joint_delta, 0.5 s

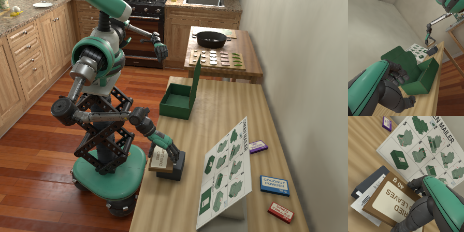R joints -20 60 37 103 64 -64 -8, 428 -545 123, 2 -11 -99, 100 1 1, 96, tips 15 -11 123, 21 102 125, 4 100 126, -12 100 122, -28 96 107. L joints 99 120 -116 111 164 -69 -108, 288 358 168, 27 -59 -76, -31 70 -65, 39, tips 15 -20 124, 21 -74 125, 4 -74 125, -13 -74 121, -27 -77 110. Torso joints 269. Base. Camera 518 -1400 935, -5 82 -57, 99 10 5

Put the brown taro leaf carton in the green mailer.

R481483437728358433751486t499515503i500494502m500494500r500496500l500502500 L500500498499500500499501t500500500i500500500m500500500r500500500l500500500 B500500500
